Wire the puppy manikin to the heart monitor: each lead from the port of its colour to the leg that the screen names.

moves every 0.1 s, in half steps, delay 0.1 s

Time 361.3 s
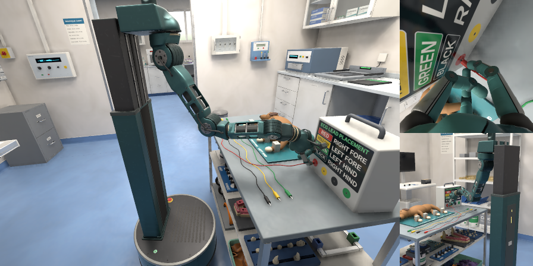C524 R613612417552585508415552505017t500529604i509505655m490506655e508576441

Rt500500502i507504500m493504500
Rt500500501i510505500m491505500
Rt500500499i509505499m491505499
R500500500t500500499i506503500m494503500
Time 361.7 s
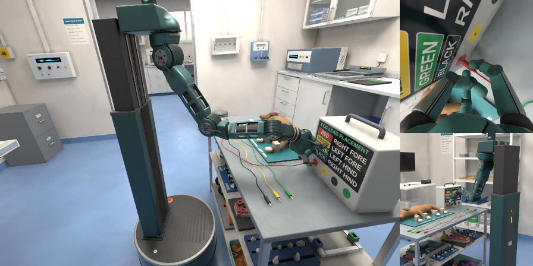C524 R613612417553585508415552505028t500529605i516509654m484509654e508576441

Ri501501499m499501499
Rt500500501
Rm501499499
Rt500500502
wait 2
R487512502500500497500
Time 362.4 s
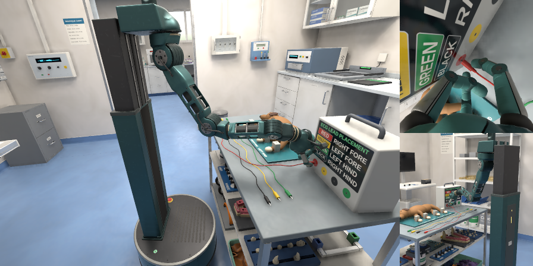C524 R613612417553585508415552505029t500529606i517510653m483510653e508576441

R476522503
R482516503500500497500
R494504500
hold
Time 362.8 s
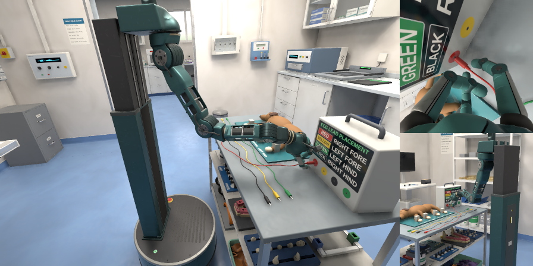C524 R610615418554584507416554505029t500529607i517510653m483510653e504579443

hold
Ri492495500m508495500
Ri489493498m511494498
Rm510494498
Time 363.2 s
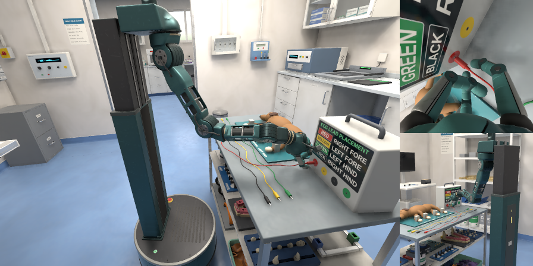C524 R610615418554584507416554505021t500529607i512507653m488507653e504579443

hold
Ri492495497m508495497
Ri488493495m511493495
Rt500500499i485491493m514492493
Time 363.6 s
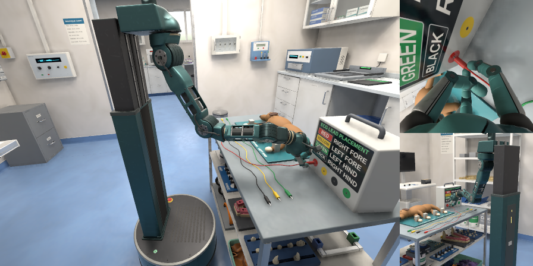C524 R610615418554584507416554505016t500529607i509505653m491505653e504579443

Rt500500498i483490490m516491491
Ri482489487m517490489
Ri482490488m518489488
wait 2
R503496500
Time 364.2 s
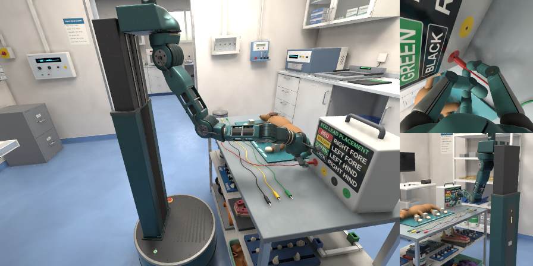C524 R610615418554584507416554505016t500529605i508505653m491505653e504579443

R504494498
R508496499
R514498499
R517498499
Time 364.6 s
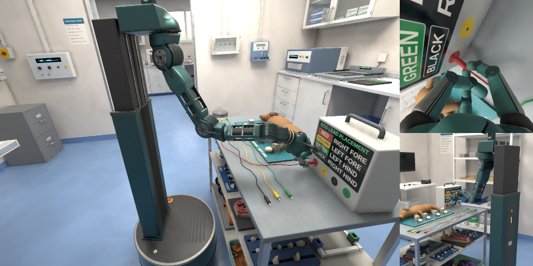C524 R610615417554584508416554505016t500529605i508505653m491505653e505578442

R520498501
R520498501
R520496501
R520498501
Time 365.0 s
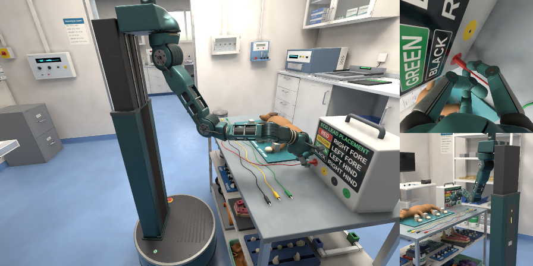C524 R612615417553584508415553505016t500529605i508505653m491505653e507577442

R518498500t500500501i496498497m504497497
Ri494497495m507496495
Rt500500502i492495494m510494493
Ri488493492m514492491
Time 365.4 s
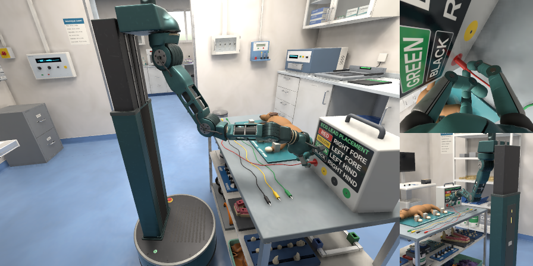C524 R612615417553584508415553505017t500529606i509505652m491505652e507577442

Ri485492492m516491491
Rt500500498m515491492
R506494500
R500496500
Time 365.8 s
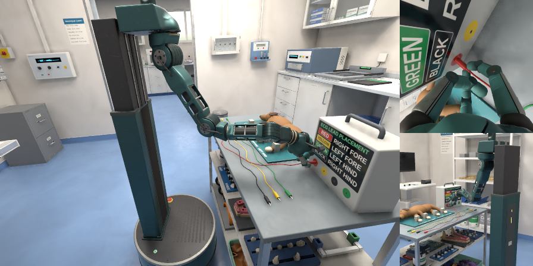C524 R612615417554584508416553505017t500529605i509505652m491505652e507577442

R500498500
R500496500
hold
hold
Rt500500502i508504500m494503500
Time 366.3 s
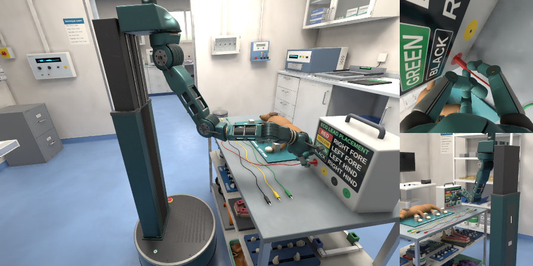C524 R612615417554584508416554505016t500529605i509505652m491505653e506578442

Ri509505499m491505500
Ri509505499m491505499
Rt500500499i507504500m493504500
Rt500500498i501501501m499501500
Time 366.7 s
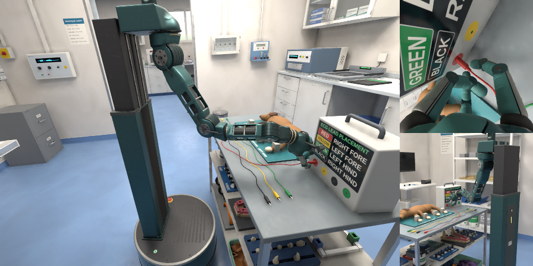C524 R612614417554584507416554505030t500529606i518510651m483510652e506578442

Ri498499501m502499500
hold
Rm502499500
Rt500500501
Rt500500502
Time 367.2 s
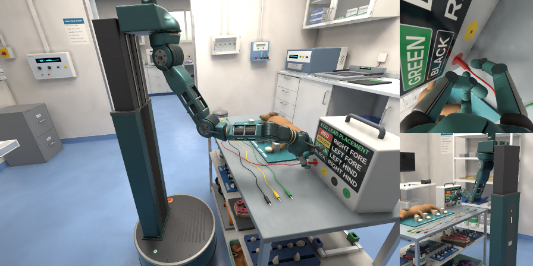C524 R612615417554584507416554505027t500529606i516509652m485509652e506578442

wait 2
R492486501500502494500
R483474501498504487500
R481472494497510479500
R480476486497516473500
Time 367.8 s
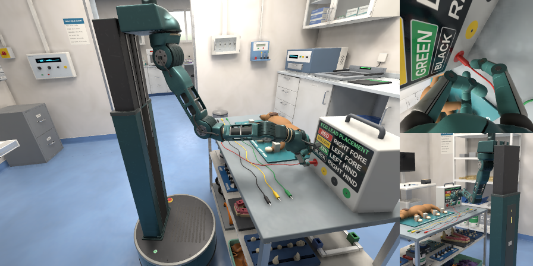C524 R609610417562578504422562507027t500529606i516509652m485509652e501581444

R481480476494522474500
R482480466492524475500
R481480457492526475500
R479480453493528478500
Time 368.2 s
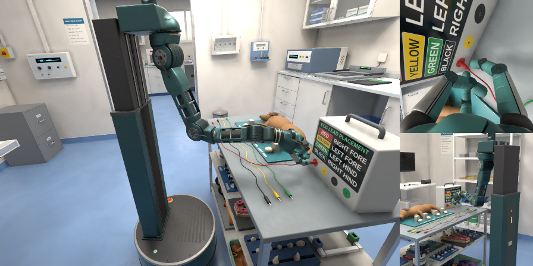C524 R606605409575565488437576516027t500529606i516509652m485509652e492585448

R476482451493530481500
R475484449493532484500
R469486447493532486500
R466488447495532488500
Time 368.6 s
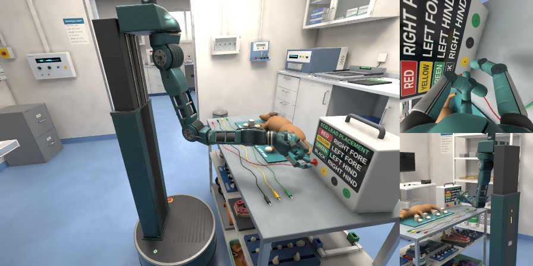C524 R600601397578554467452584525027t500529607i516509652m485509652e487586450

R463492448496534489500
R462496449497536492500
R458498451498536496500
R455500454500536497500
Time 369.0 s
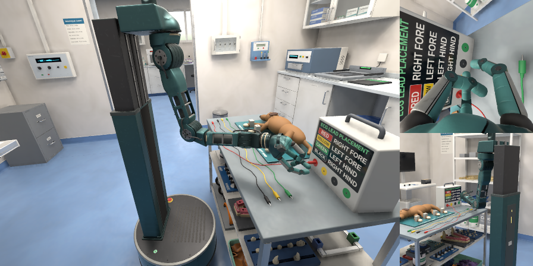C524 R591599385570548447466588534027t500529606i516509652m485509652e485587452

R451504458501536498500
R450508463504536501500
R452510467506536502500
R452512472507536504500
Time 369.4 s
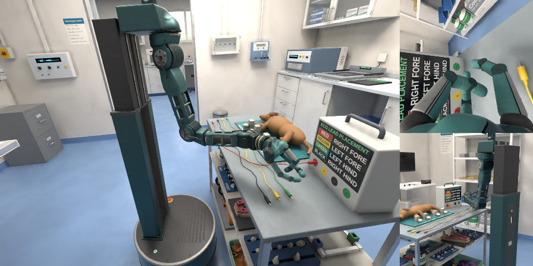C524 R579601376553549431477587544027t500529607i516509652m485509652e485587452

R453516481510534506500
R455518488512532508500
R457520498513532509500
R461522506516530511500
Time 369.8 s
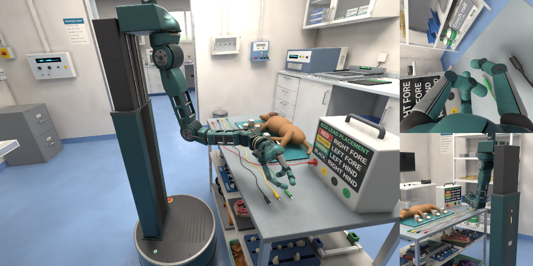C524 R568605373532558425485581557027t500529606i516509652m485509652e486587452

R469522518521526513500
R478522529525522514500
R489518543528518513500
R500514555529514512500
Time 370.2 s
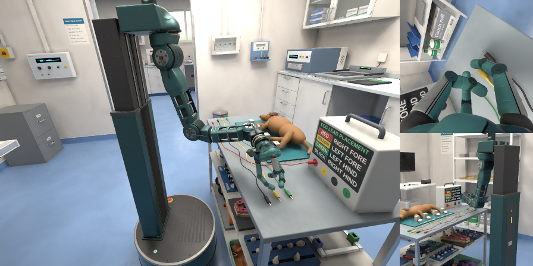C524 R563610380514573433489568573027t500529607i516509652m485509652e491586453

R510510553526506509500
R515506541520500507500
R510502522
hold
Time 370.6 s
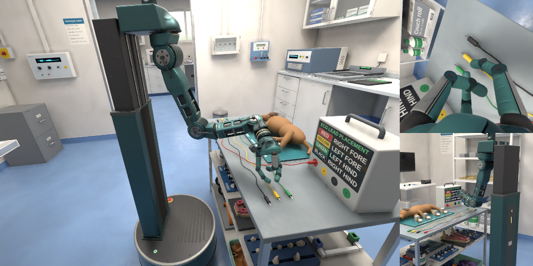C524 R565612389508583444488556582027t500529606i516509652m485509652e495584453

hold
hold
R504526480
R507548464
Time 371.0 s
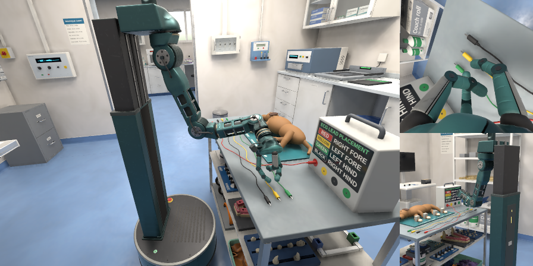C524 R565614388508583444488556582027t500529606i516509652m485509652e495584452

R505544467
R503528479501500498500
R502516491
R500508497
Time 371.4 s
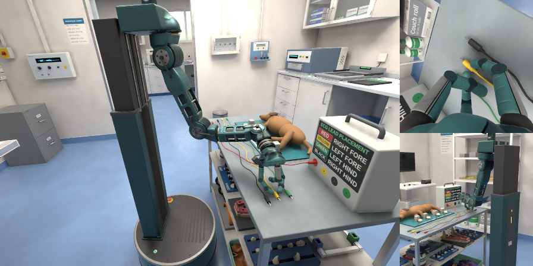C524 R566622382508583445488556582027t500529607i516509652m485509652e497583450

R498504499
hold
R500502500
hold
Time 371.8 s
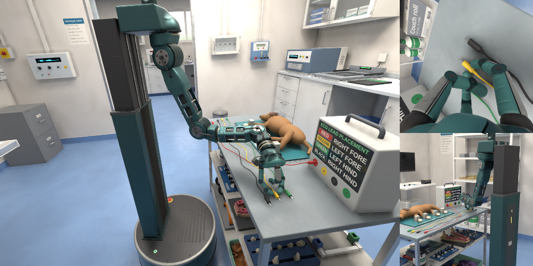C524 R566622382508583445488556582027t500529606i516509652m485509652e497584450

hold
hold
Ri491495500m508495500
hold
Ri493496500m507496500
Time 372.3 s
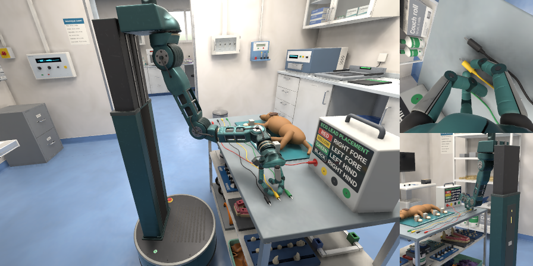C524 R566622382508583445488556582022t500529607i513507653m487507653e497584450

Ri491495498m509495499
Ri487493495m512493497
Ri485491493m514492495
Rt500500499i482490490m518490490
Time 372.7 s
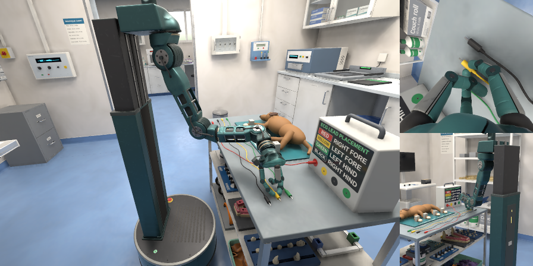C524 R566622382509583445488556582020t500529607i511506655m489507656e497584450

Ri482489489
hold
hold
hold
R500494500
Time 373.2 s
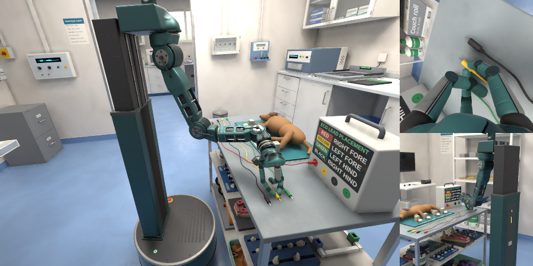C524 R566622382509583445488556582019t500529606i510506655m489506656e497584450

R500482500
R501464498
R501452498
R500468500
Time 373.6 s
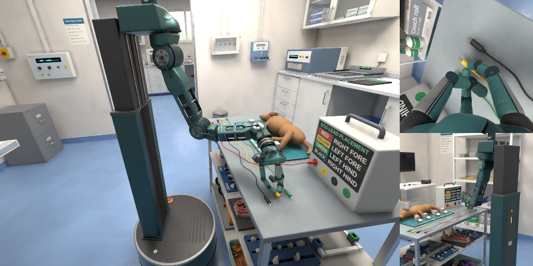C524 R566616382509583445488556582017t500529606i509505655m491505655e497583450

R497490500
hold
R500500500
R503500500499500502500
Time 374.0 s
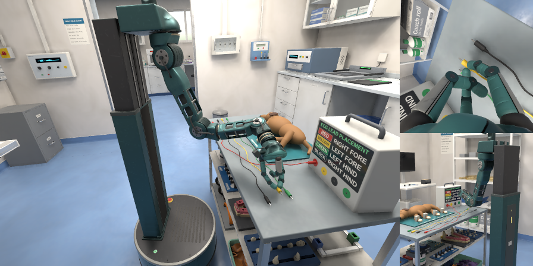C524 R566614382508583445488556582017t500529606i509505655m491505655e497583450

R506498502493494502500
R512496505486488501500
R516500506480482499500
R525504505477474496500
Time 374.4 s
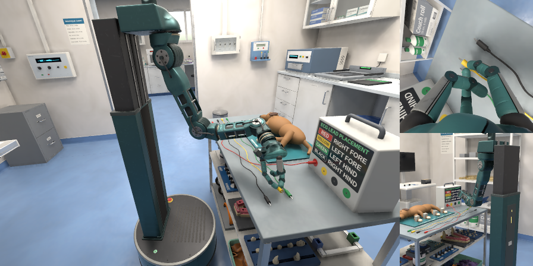C524 R568613383511579440483561577017t500529606i509505655m491505655e495584452

R527504505477470496500
R533504505480470496500
R536504507484468494500
R538504508485466493500
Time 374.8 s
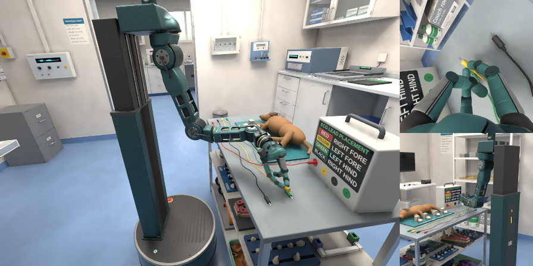C524 R575614384528568432469573561017t500529606i509505655m491505655e490586453

R539502510488466492500
R542502512492464493500
R542502515495464496500
R543502518498464496500
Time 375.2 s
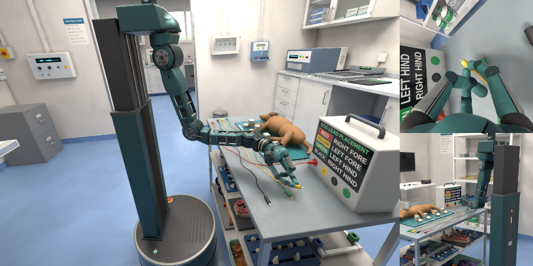C524 R584614386548561437458579545017t500529606i509505655m491505655e488587453

R543500518500462497500
R540498518501462498500
R537498518503464500500
R537496521504464501500
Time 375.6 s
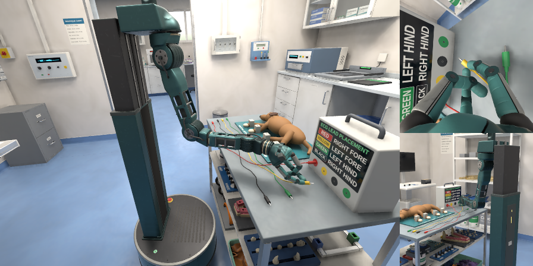C524 R594614391564560453448580532017t500529606i509505655m491505655e489586451

R534496521507464504500
R531496519509464508500
R527494518510466513500
R523496517508468518500
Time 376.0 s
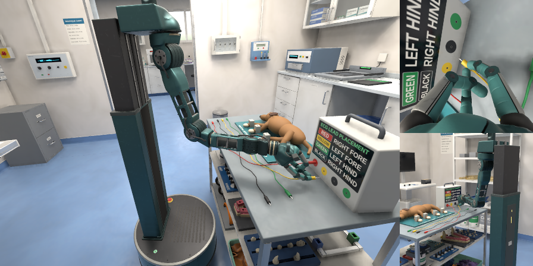C524 R602614396571566475438576520017t500529606i509505655m491505655e493584446

R520496517507470519500
R518494516507472522500
R520492514505474525500
R522492514503478527500
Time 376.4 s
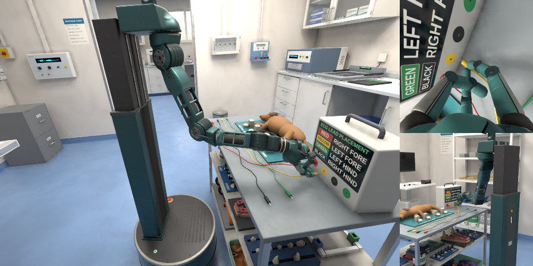C524 R606613400563577494423563509017t500529606i509505655m491505655e501579439

R521494513502486520500
R518494507501492511500
hold
R502498501
